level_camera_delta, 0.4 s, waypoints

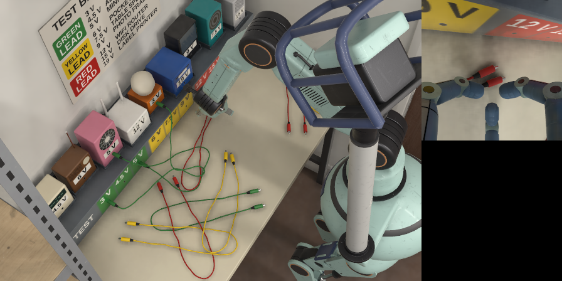R -91 1503 1085, 0 85 53, 87 -26 41, 22, tips 0 -19 133, 17 9 132, -16 10 133. Base. Camera 1541, -6 84 53, 100 7 0

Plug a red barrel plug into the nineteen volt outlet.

R502522512500500500501t500501500i500499500m500500500 B500500500
